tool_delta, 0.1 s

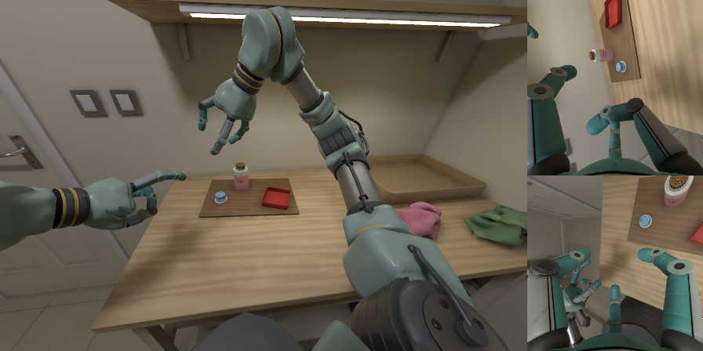R -117 153 431, -53 82 21, 76 57 -31, 76, tips 0 -48 147, 39 23 147, -39 22 147. L -230 266 326, 41 51 75, 30 70 -64, 92, tips 0 -28 99, 58 -34 147, -58 -34 147. Base. Head -39 31. Camera 454, 0 52 85, 100 0 0

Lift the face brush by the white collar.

R541506525492509550490t500508499i491495499m509495499 L516491584506500530499t500500502i500500500m500500500 B500500500
